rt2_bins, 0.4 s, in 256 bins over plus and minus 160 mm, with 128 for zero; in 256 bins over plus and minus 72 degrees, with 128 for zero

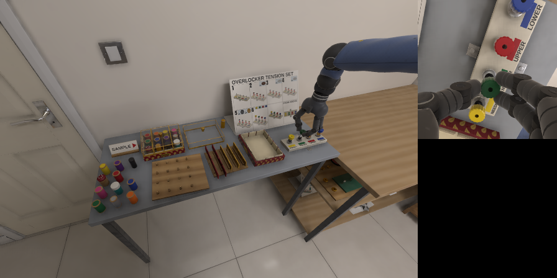R 832 -424 89, 0 1 -100, -79 -61 -1, 17, tips 0 -19 176, 15 20 178, -15 20 178. Base. Head 4 43. Camera 140 -2 655, 72 6 -69, 7 -100 -1

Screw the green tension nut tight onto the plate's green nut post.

0 128 128 127 128 128 128 252 128 128 128 128 128 128 128 128 128 128 128 128 128 128
